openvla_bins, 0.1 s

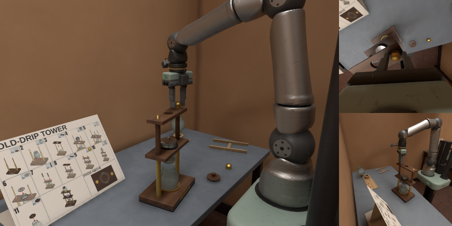R 31 -35 931, 0 96 26, 79 -17 59, 38. Base. Camera 550, 0 -96 -27

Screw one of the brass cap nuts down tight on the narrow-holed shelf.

128 128 128 128 128 128 34 128 128 128
